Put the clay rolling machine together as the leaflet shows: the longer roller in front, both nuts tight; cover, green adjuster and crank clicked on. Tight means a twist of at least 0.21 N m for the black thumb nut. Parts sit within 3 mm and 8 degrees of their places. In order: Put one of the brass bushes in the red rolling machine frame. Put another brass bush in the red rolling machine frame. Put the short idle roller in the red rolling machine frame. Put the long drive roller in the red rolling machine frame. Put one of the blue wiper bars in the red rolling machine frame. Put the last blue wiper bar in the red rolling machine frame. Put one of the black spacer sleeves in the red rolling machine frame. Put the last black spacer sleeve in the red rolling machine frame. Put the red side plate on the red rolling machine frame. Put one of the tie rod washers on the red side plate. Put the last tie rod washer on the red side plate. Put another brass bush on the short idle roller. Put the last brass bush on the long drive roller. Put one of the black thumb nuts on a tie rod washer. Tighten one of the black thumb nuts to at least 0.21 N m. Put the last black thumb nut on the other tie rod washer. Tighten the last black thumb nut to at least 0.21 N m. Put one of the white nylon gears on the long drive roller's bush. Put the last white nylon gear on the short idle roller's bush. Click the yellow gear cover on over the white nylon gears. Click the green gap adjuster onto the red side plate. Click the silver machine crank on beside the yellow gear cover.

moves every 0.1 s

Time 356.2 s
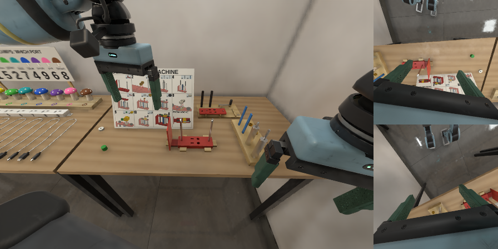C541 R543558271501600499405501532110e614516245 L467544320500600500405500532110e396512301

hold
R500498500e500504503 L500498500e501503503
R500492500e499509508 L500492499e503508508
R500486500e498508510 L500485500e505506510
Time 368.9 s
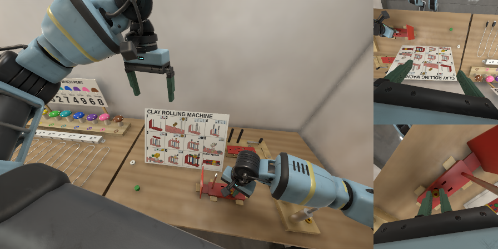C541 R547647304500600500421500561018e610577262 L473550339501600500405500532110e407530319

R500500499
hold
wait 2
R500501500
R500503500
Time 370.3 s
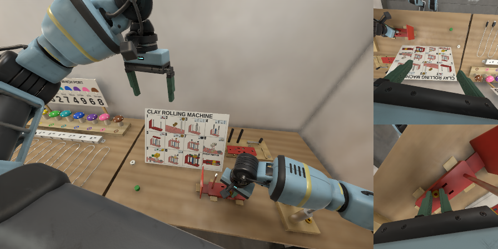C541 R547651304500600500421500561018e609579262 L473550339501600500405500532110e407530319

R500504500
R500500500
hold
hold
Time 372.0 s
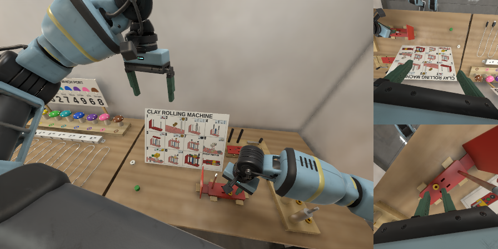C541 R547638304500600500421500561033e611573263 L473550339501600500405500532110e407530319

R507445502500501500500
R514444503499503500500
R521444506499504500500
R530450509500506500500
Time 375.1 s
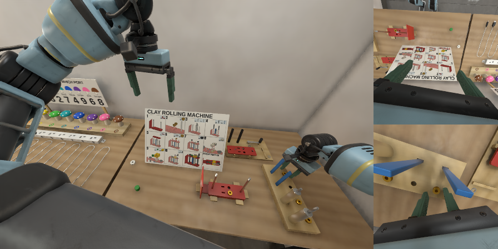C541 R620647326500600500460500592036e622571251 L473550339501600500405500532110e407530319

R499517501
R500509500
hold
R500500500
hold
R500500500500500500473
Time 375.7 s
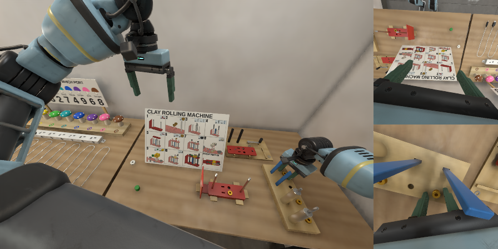C541 R620651326500600500460500592036e621574252 L473550339501600500405500532110e407530319

hold
R500500500
hold
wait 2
R500499500
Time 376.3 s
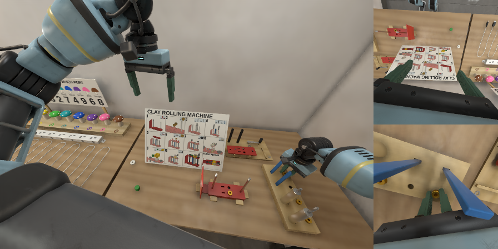C541 R620651326500600500460500592018e621574252 L473550339501600500405500532110e407530319

R500491500
R500480500
R499468500
R498460501500499500500
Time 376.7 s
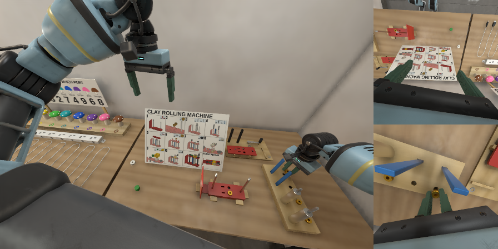C541 R620642326500600500460500592018e623570251 L473550339501600500405500532110e407530319

R495451502500497500500
R490446502499495500500
R483444504499491500500
R476447505500487500500
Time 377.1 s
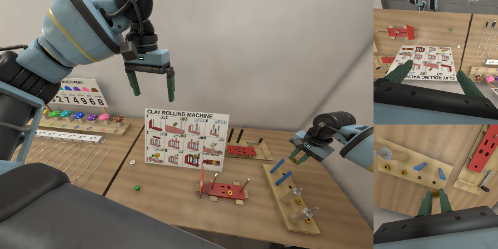C541 R615619327500600500453500588018e625560251 L473550339501600500405500532110e407530319

R465455505500481500500
R455466505499476500500e491483515
R447482503499471500500e489489516
R444496499500469500500
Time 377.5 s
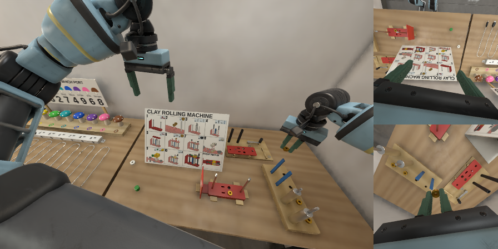C541 R597604329500600500425500566018e622553256 L473550339500600500405500532110e407530319

R444509494500468500500
R446519490500469500500
R450527486500470500500
R453530483500471501500
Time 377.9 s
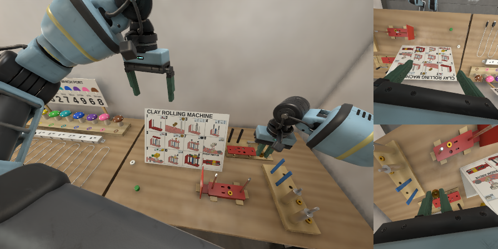C541 R573611325501600500403501523018e616557262 L473550339501600500405500532110e407530319

R457534480500473501500
R459537478500475500500
R463538477500477500500
R469538479500480500500
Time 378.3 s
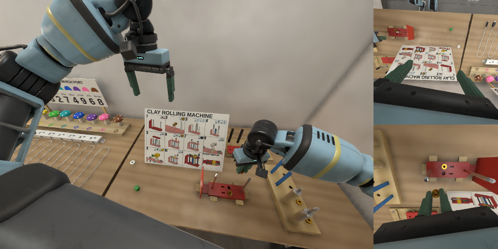C541 R555627315500600500401500484018e612565265 L473550339501600500405500532110e407530319

R479537484500486500500
R488534490500492500500
R495528496
R498524499
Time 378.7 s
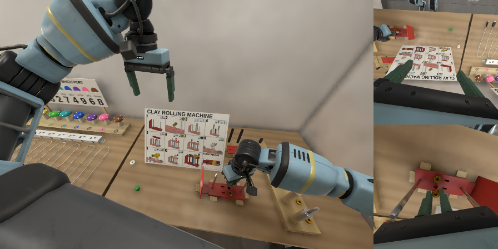C541 R548642310500600500405500470018e608573265 L473550339501600500405500532110e407530319

R500518500
R501511500
hold
R500501500
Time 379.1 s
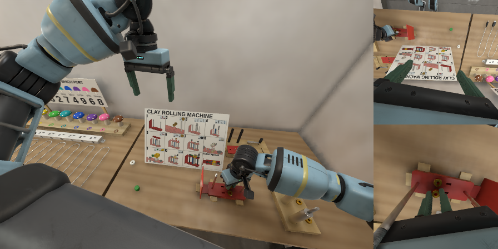C541 R548648310500600500405500470018e608576265 L473550339501600500405500532110e407530319

hold
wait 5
R500502501
R500503501
R500504501
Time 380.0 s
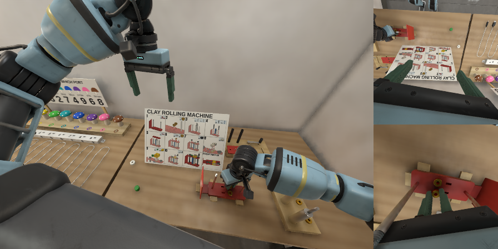C541 R548648310500600500405500470018e607576265 L473550339501600500405500532110e407530319

R500504501
R500504501
R500504500
R500504500
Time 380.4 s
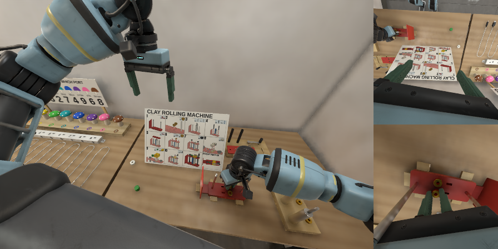C541 R548650311500600500405500470018e607577265 L473550339501600500405500532110e407530319

R500506500
R500500500
hold
hold
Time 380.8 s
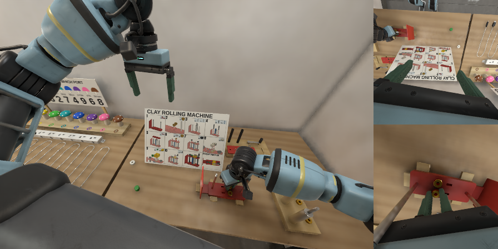C541 R548650310500600500405500470018e607577265 L473550339500600500405500532110e407530319

hold
hold
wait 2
R500501499
R499502499
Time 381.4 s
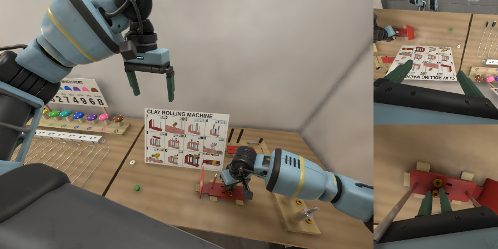C541 R548650311500600500405500470018e607577265 L473550339501600500405500532110e407530319

hold
R499501501
hold
R499500502
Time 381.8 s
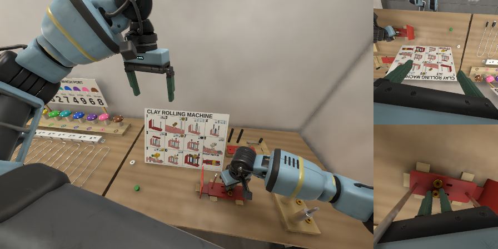C541 R548650311501600499405500470018e607577265 L473550339501600500405500532110e407530319

hold
R499500503
R500500502
R501500502
R501500501
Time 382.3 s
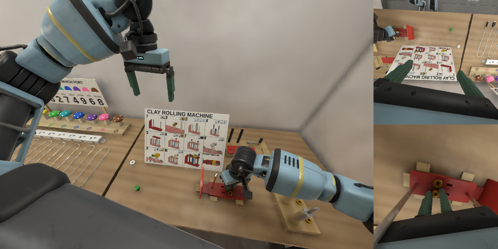C541 R548650311500600499405500470018e607577265 L473550339501600500405500532110e407530319

hold
R501501500
R500501500
hold
R499501501
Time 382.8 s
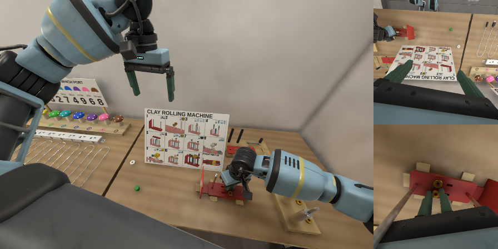C541 R548651310500600500405500470018e607577265 L473550339501600500405500532110e407530319

R499503501
R500504501
hold
hold
R500503500
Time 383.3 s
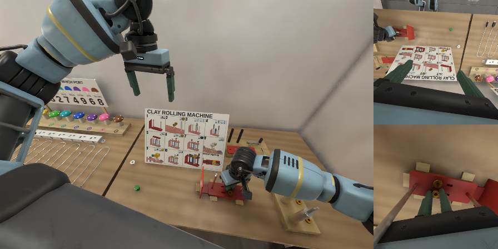C541 R548651311501600500405500470018e607577265 L473550339501600500405500532110e407530319

R500502500500500500510
hold
hold
R500499500
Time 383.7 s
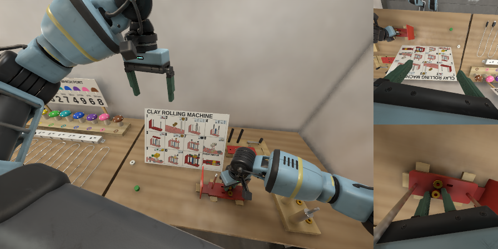C541 R548651311501600500405500470028e606578265 L473550339501600500405500532110e407530319

R500498500
R500490500
R500481500
R500473500
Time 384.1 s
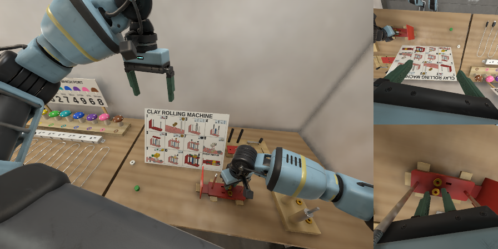C541 R548647311501600500405500470028e607575265 L473549339501600500405500532110e407530319

R501468500500500500514
R509468503500502500500
R520471506500505500500
R534472508500509501500
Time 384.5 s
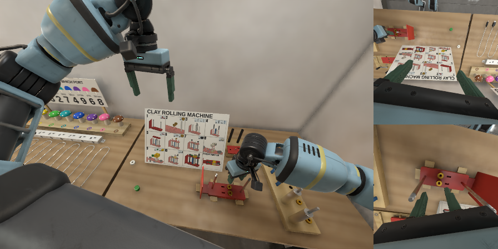C541 R552633312501600500404501474042e612568264 L473550339501600500405501532110e407530319

R545473508500512500500
R551473504500515500500
R552476497500516500500
R554478489500516500500
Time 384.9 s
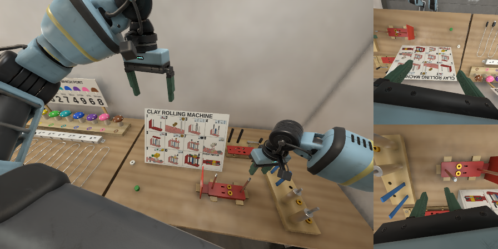C541 R574622313500600500400500495042e623562254 L473550339501600500405501532110e407530319

R551480482500516500500
R548485474500516500500
R543490470500515500500
R534498471500512500500
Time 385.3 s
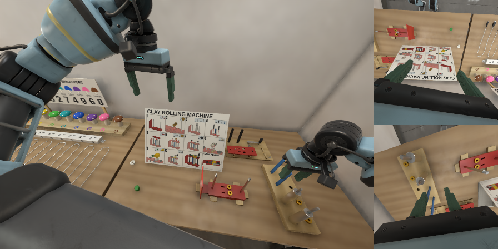C541 R595615303500600501402500519042e633558236 L473550339501600500405501532110e407530319

R524505476500509500500
R513513487
R505517496
R500516500499501500500
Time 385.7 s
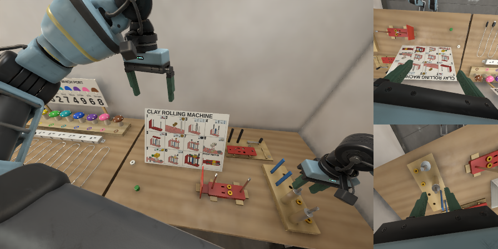C541 R602619296500600501404500527042e636559227 L473550339501600500405500532110e407530319

R500511500
R500505500
hold
hold
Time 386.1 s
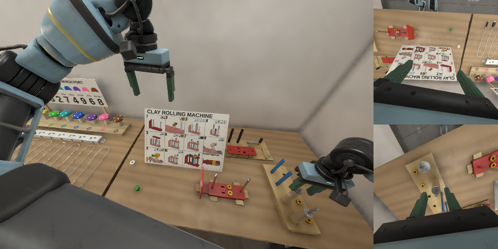C541 R602622296500600500404500528042e636560227 L473550339501600500405500532110e407530319

hold
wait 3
R500511500e500500501
R500522499500499500500
R500525499
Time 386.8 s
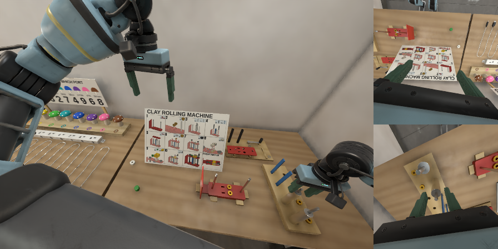C541 R601627296500600500404500527042e636561227 L473550339501600500405500532110e407530319

R500521500
R500512500
R500504500
hold
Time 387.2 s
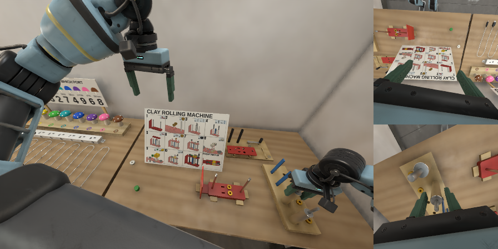C541 R601633296500600500404500527042e635563228 L473549339501600500405500532110e407530319

hold
R500500500500500500471
hold
hold
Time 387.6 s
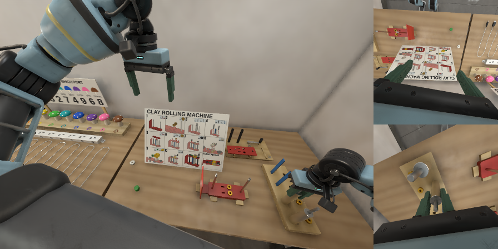C541 R601633296500600500404500527024e635563228 L473549339501600500405500532110e407530319

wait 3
R500498500
R500490500
R499479501
R495474505
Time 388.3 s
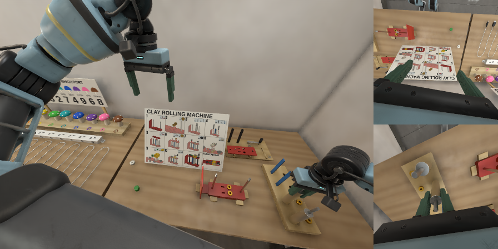C541 R601628296500600500404500527024e636561228 L473549339501600500405500532110e407530319

R489472511500499500500
R476474523500498500500
R463478532500497500500
R452482533500496499500
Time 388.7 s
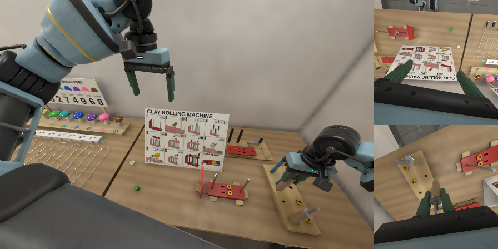C541 R591617305500600500403500524024e631559240 L473549339500600500405500532110e407530319

R446486527500495499500e473495547
R440491518500495500500e471496542
R439497508500495500500e471501536
R440507499500496500500e473506530
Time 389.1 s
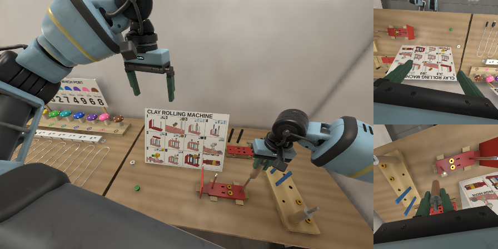C541 R566614314501600500401501517024e619558259 L473550339501600500405500532110e407530319

R446515492500496500500
R462519492
R478522494
R491518497500499501500
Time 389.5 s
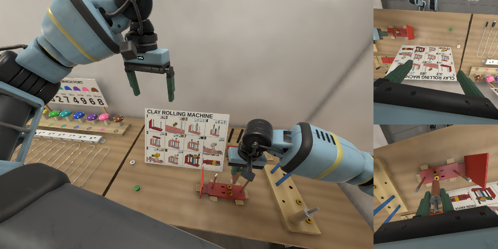C541 R548622311501600500401501513024e610563266 L473550339501600500405500532110e407530319

R498512499
R500506500
hold
hold
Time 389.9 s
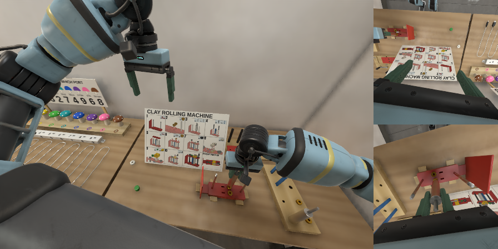C541 R548625311501600500401501512024e610565266 L473550339501600500405500532110e407530319

hold
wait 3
R501500500
R501501500
R501503499
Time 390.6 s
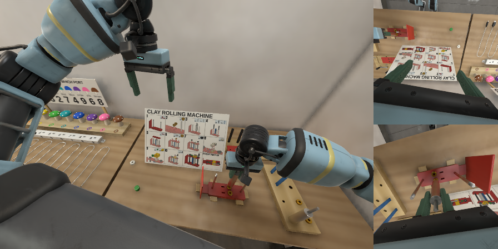C541 R548626311501600500401501512024e610565266 L473550339501600500405500532110e407530319

R501503499501500500500
R501503500
R500504500
R500505500
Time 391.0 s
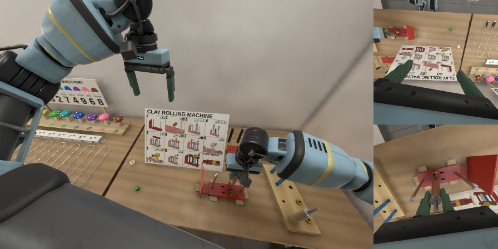C541 R548627310501600501401501512024e610566266 L473550339501600500405500532110e407530319

R500505500
R500505500
R500505500
R500505500
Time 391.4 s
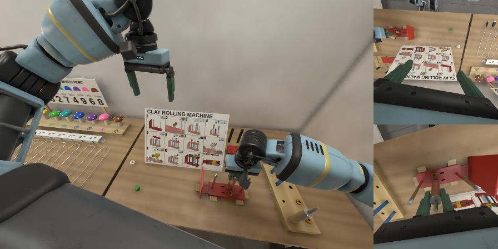C541 R548630311501600501401500512024e610568265 L473550339501600500405500532110e407530319

R500505500
R500504500
R500504500
R500503500
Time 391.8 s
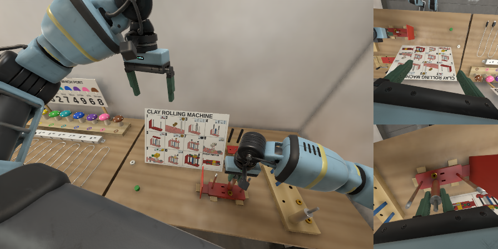C541 R548632310501600501401501512024e610569265 L473550339501600500405500532110e407530319

hold
hold
R500501500500500500510
hold
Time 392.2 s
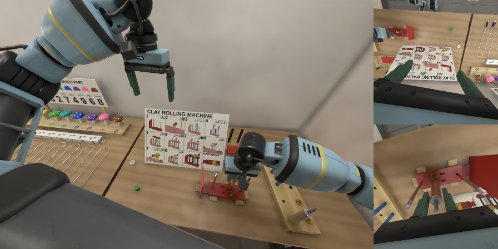C541 R548632311501600501401501512034e610569265 L473550339501600500405500532110e407530319

hold
hold
R500494500
R500484500
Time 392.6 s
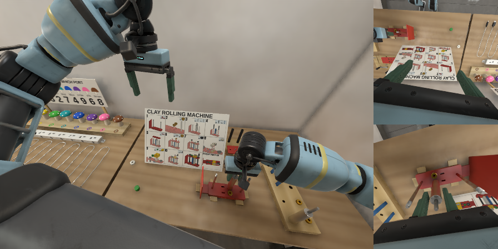C541 R548630311501600501401501512034e610568265 L473550339501600500405500532110e407530319

R500473500
R500465499
R504463498500501500508
R511468494
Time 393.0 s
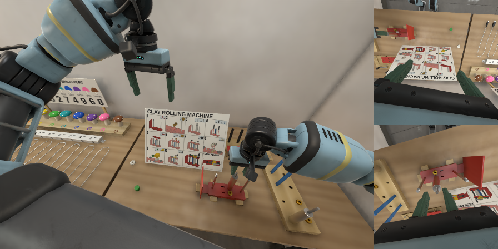C541 R550616310501600502401501513041e612562266 L473550339501600500405501532110e407530319

R523475486499502500500
R538480477499503500500
R548485472500504500500
R553489469500505500500
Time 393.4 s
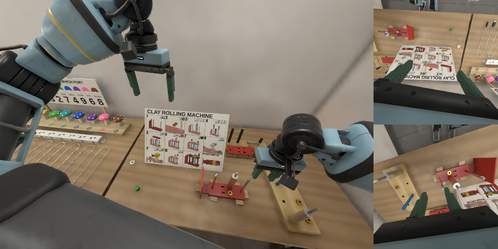C541 R567607299501600501402500518042e624557253 L473550339501600500405501532110e407530319

R554493468499505500500
R554497468499505500500e528493443
R552501469499504500500e523493442
R551506470499504500500
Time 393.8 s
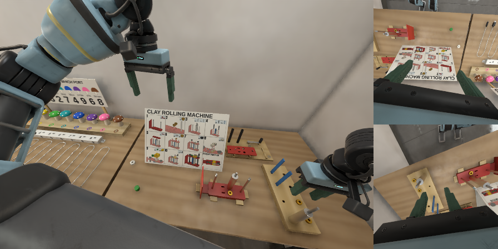C541 R590607285500600500403500525042e637554227 L473550339501600500405501532110e407530319

R540513477499504500500
R525521486
R511526494500501499500
R504527498
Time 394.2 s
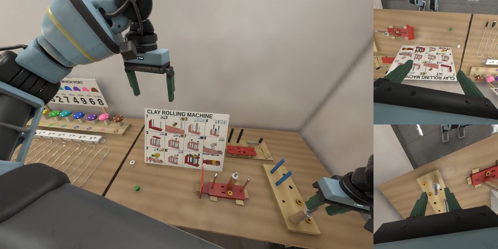C541 R600616280500600500404500528042e639556214 L473550339501600500405501532110e407530319

R501523500
R500516500
R500509500
hold
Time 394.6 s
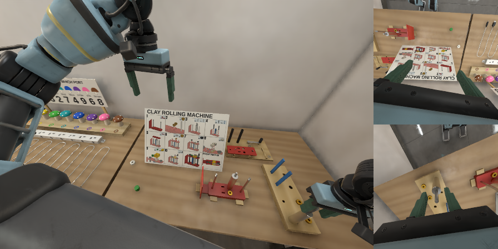C541 R600622280500600500404500528042e639558214 L473550339501600500405500532110e407530319

hold
R500500500
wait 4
R500511500
R500522500
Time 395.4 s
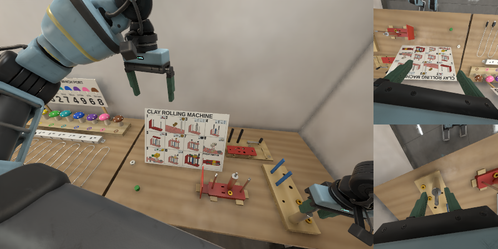C541 R600626280500600500404500528042e639559214 L473550339501600500405500532110e407530319

R499525500500500501500
R499521500
R500512500
hold
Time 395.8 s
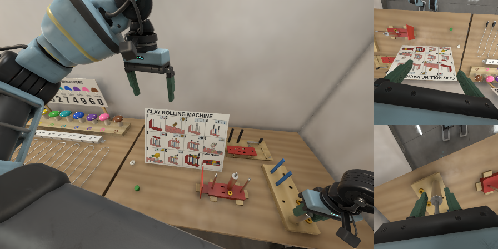C541 R600633279500600500404500528042e638562215 L473550339501600500405500532110e407530319

hold
R499500501
R499500501500499500472
hold
R500500500500500500500
